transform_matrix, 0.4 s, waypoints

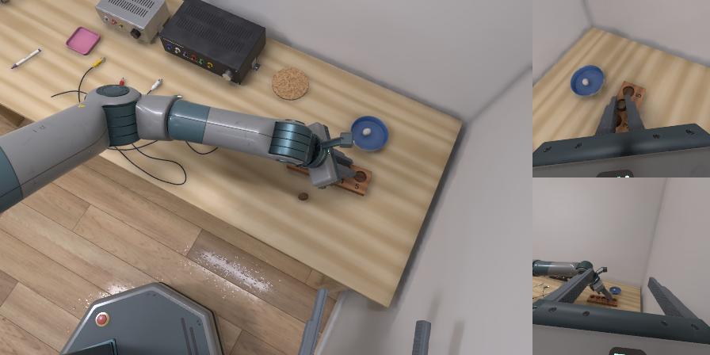R 615 23 343, 56 82 -8, 83 -56 -3, 128. L 759 315 39, 58 -7 -81, -13 -99 0, 18. Camera 486 75 883, 9 31 -95, 96 -30 -1
right matrix: 0.066 0.825 0.561 0.615 0.052 -0.564 0.824 0.023 0.996 -0.025 -0.081 0.343; gripper: 0.128
left matrix: 0.801 -0.126 0.585 0.759 -0.103 -0.992 -0.073 0.315 0.589 -0.002 -0.808 0.039; gripper: 0.018

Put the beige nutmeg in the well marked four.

right matrix: 0.065 0.825 0.561 0.615 0.051 -0.564 0.824 0.023 0.997 -0.025 -0.079 0.343
left matrix: 0.797 -0.126 0.591 0.759 -0.101 -0.992 -0.075 0.315 0.596 0.000 -0.803 0.036; gripper: 0.031
